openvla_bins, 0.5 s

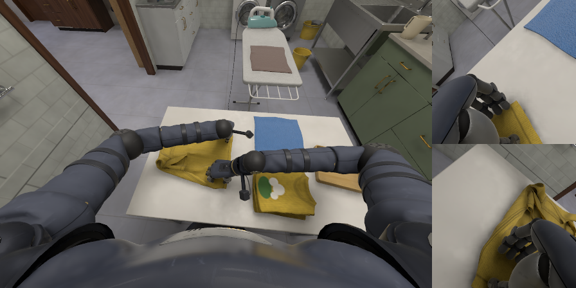R 11 157 619, -2 54 84, -98 -17 8, 36, tips 15 21 124, 21 73 125, 4 72 125, -13 73 122, -28 76 110. L 63 -36 741, 0 52 85, -23 83 -51, 37, tips 15 -21 124, 21 -73 125, 4 -73 125, -13 -73 122, -28 -75 110. Base. Head 0 57. Camera 632, 0 -54 -84

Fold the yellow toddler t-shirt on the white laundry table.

128 134 138 128 128 128 96 128 128 128 128 128 128 128 128 128 128 128 128 128 128 128 128 133 137 128 128 128 97 128 128 128 128 128 128 128 128 128 128 128 128 128 128 128 128 128 128 128 128
